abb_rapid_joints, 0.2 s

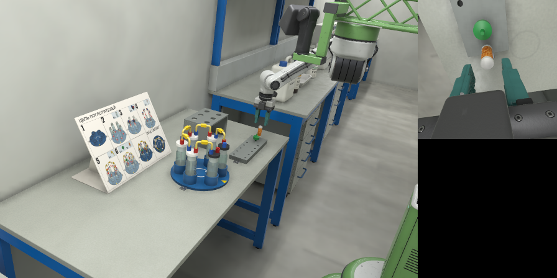R joints 75 96 -128 115 78 -54 -53, 719 -254 917, 0 0 -100, 100 8 0, 41. Torso joints 525. Base. Camera 80 1342 1583, 46 -78 -42, -83 -54 10
MoveAbsJ [74.8,96.1,-127.5,114.7,78.5,-53.6,-52.8], vmax, fine, tool0;
g_MoveTo 41.1;
Set_torso [524.5];
Set_base [0.0,0.0,0.0];

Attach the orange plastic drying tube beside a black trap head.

MoveAbsJ [74.1,92.5,-129.6,112.0,75.4,-52.7,-52.5], vmax, fine, tool0;
g_MoveTo 14.1;
Set_base [0.0,-0.1,0.0];
